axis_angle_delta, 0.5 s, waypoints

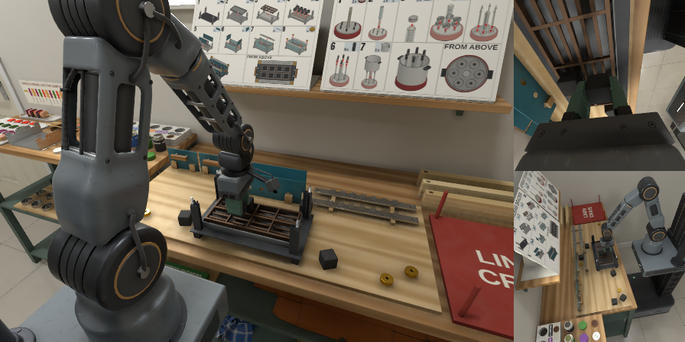R 391 -36 114, 0 0 -100, -100 -1 0, 33. Base. Camera -120 -298 560, 79 32 -52, 36 -93 -3

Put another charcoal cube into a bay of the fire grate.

position: 0.0 0.0 -1.0; rotation: -0.12 -0.79 -0.60 0.1; gripper: 2.3
base: 0.0 0.0 0.0
